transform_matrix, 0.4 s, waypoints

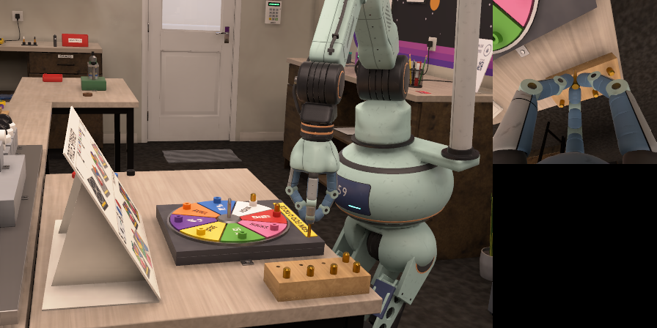R 443 281 117, 0 0 -100, -31 95 0, 7, tips 0 -11 145, 10 6 146, -10 6 145. Base. Camera 1178 1100 500, -56 -79 -26, -82 57 5
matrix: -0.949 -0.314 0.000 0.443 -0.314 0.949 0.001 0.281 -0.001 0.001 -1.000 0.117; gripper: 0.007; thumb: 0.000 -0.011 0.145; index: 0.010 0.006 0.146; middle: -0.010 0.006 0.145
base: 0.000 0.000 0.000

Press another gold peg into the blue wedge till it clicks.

matrix: -0.961 -0.277 0.001 0.441 -0.277 0.961 0.000 0.113 -0.001 -0.001 -1.000 0.123; gripper: 0.000; thumb: 0.000 0.002 0.139; index: -0.006 -0.004 0.134; middle: 0.007 -0.003 0.134
